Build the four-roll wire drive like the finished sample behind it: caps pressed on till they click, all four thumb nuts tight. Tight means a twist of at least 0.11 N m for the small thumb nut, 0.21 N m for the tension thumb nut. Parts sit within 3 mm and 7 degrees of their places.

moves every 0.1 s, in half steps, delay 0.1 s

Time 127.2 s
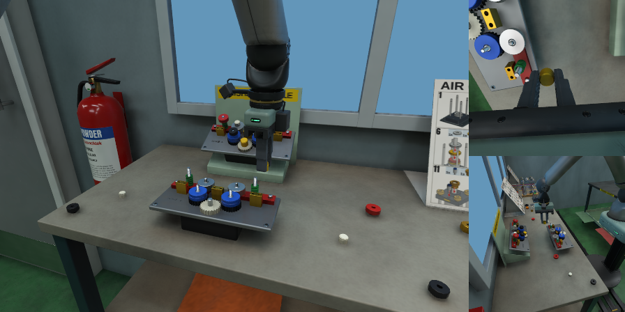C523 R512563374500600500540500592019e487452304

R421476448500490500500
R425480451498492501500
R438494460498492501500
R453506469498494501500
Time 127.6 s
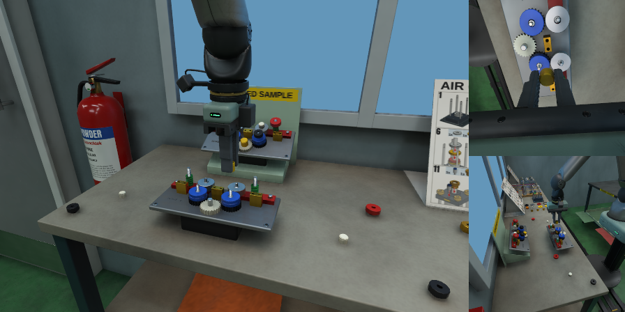C523 R495558362500600500533500594019e479443293

R472512478500496500500
R485514489
R493512498
R498508501
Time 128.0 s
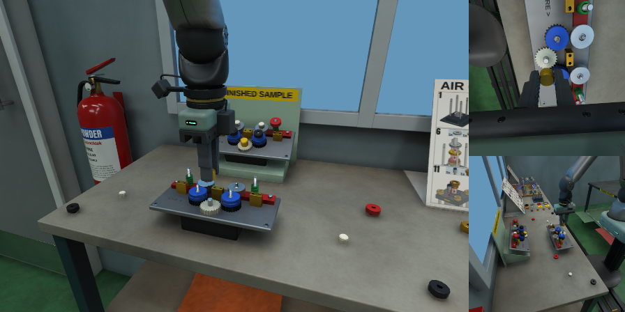C523 R488560357500600500530500595019e476441290

R500504500
hold
hold
hold
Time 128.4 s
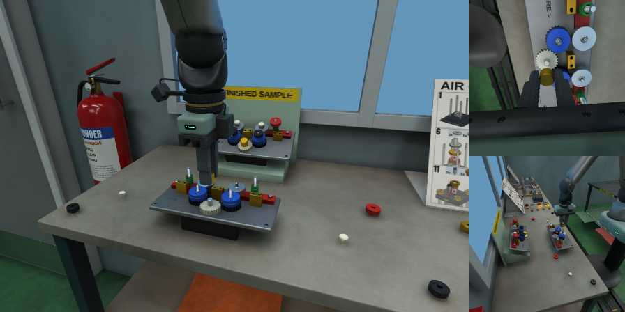C523 R487561357500600500530500595019e476441291

R500510500500500500490
R500522500
R500536500499500502500
R500542500
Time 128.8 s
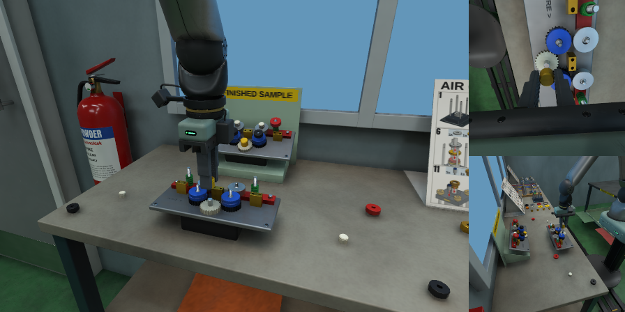C523 R487564357500600500530500595019e477442292

R501536502500500500500
R498526501
R498522499
R500520500
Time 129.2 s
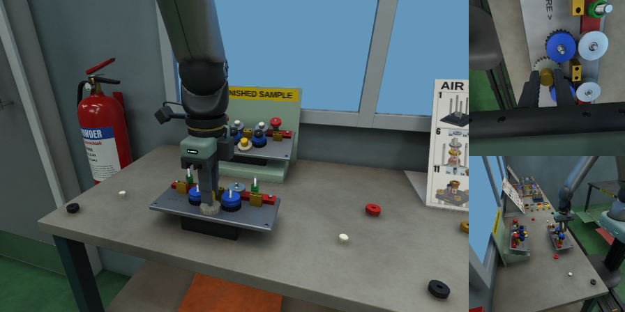C523 R487572357499600500530500595019e478445297

R502516499
R502512499
R500512500
hold
hold
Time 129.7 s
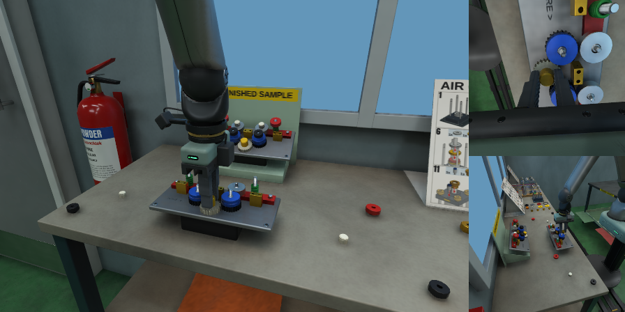C523 R487574357500600500530500595019e478446299

R500504500
R500498500
R500496500
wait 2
R500496500500500500514
R500496500500500500507
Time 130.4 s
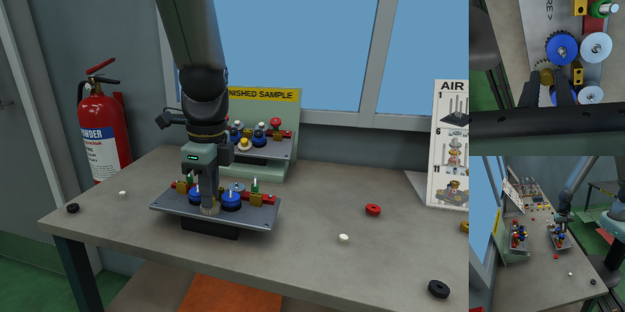C523 R487574357500600500530500595019e478446299

hold
hold
R500492500
R500478500
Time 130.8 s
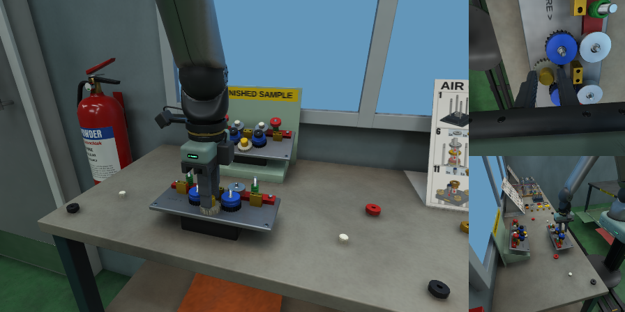C523 R487573357500600500530500595026e478446298

R508464498
R520452491
R544462480
R571490469
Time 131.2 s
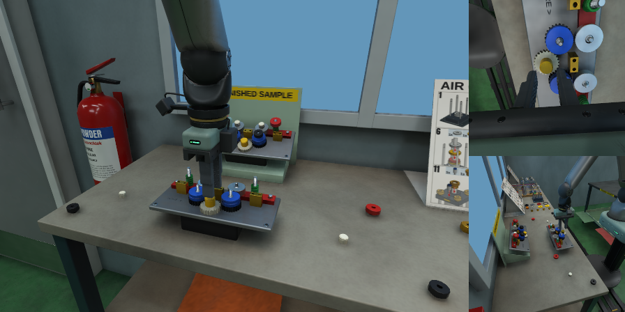C523 R489565356500600500530500595026e478443293

R589512462500500500513
R597518458
R598518456
R599518458
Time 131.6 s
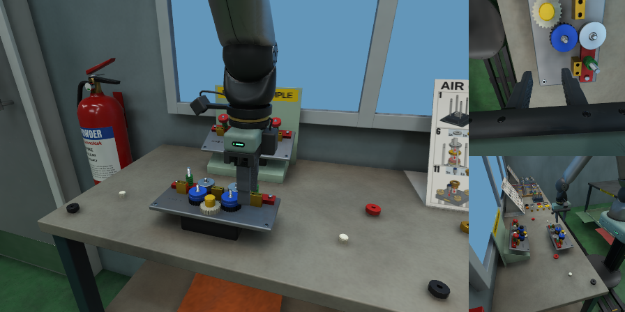C523 R508566349499600500530500595039e485442289

R599518458
R599520458
R601520457
R599518458e547520498
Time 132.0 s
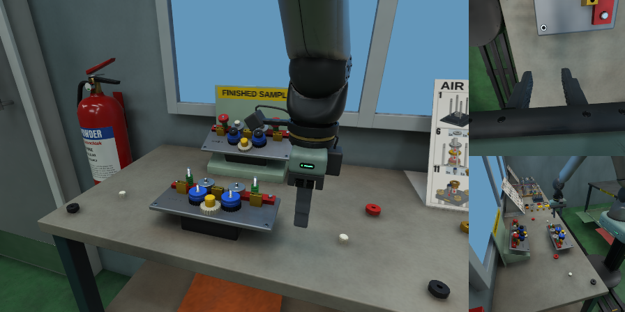C523 R530570339499600500530500595039e496445288

R599518458
R598518456
R596518457500498500500
R591518462
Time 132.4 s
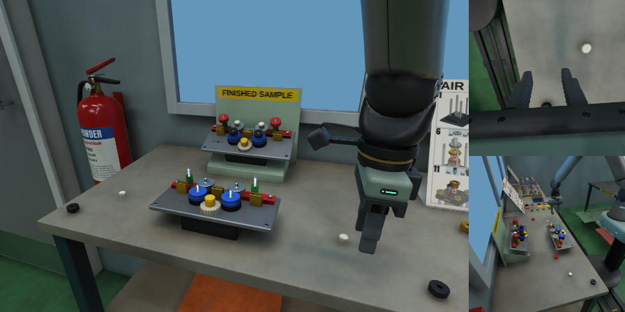C523 R552574330499600500530500595039e507450286

R582516466
R567512470
R546508480
R530506488
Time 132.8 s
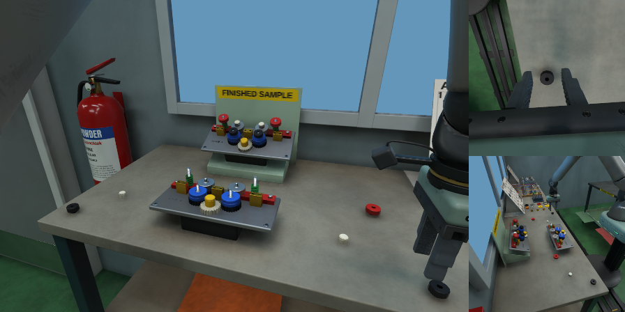C523 R570578322499600500529500596039e518456283

R517504494
hold
hold
hold
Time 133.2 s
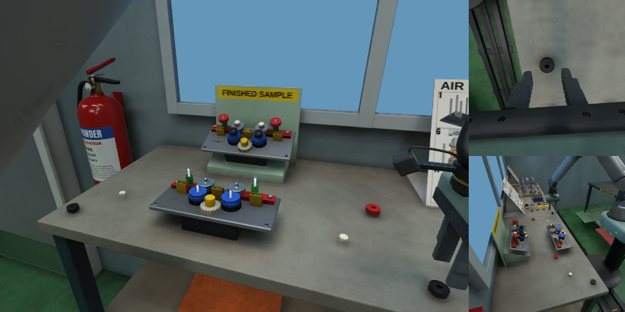C523 R574578320499600500529500596039e521457283

hold
R500506500499508498500
R500512500499516498500
R498520501500524500500
R500526500500528500500
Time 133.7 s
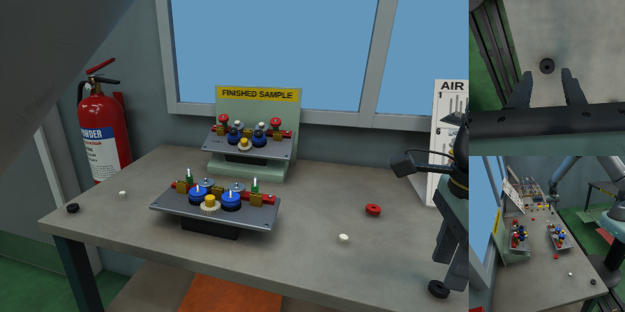C523 R574580320500600500535500594039e521458284

R500530500500524500500
R501532502500518500500
R500526500
R500518500
